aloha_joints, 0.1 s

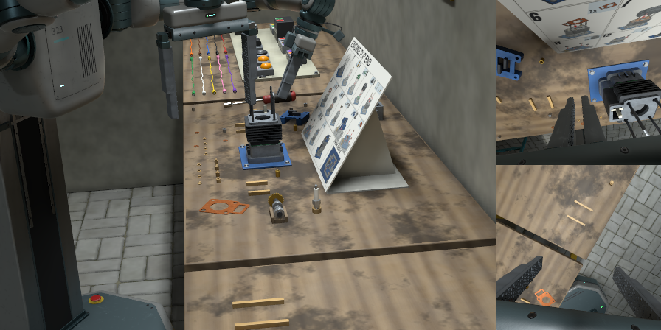R joints 116 35 -106 52 -73 103 -125, 731 -404 349, 0 1 -100, -64 -77 0, 128. L joints 87 60 -84 98 -69 101 -109, 516 357 135, -34 -20 -92, 50 -86 0, 13. Torso joints 654. Base. Camera 1372 -1529 734, -43 83 -36, 90 44 -6
[1.511, 1.040, -1.468, 1.715, -1.213, 1.758, -1.897, 0.10, 2.032, 0.617, -1.850, 0.903, -1.270, 1.793, -2.175, 1.00, 0.654, 0.000, 0.000, 0.000]

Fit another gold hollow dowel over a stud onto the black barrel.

[1.488, 1.177, -1.499, 1.851, -1.439, 1.641, -1.936, 0.14, 2.032, 0.616, -1.850, 0.899, -1.270, 1.794, -2.176, 1.00, 0.654, 0.000, 0.000, 0.000]
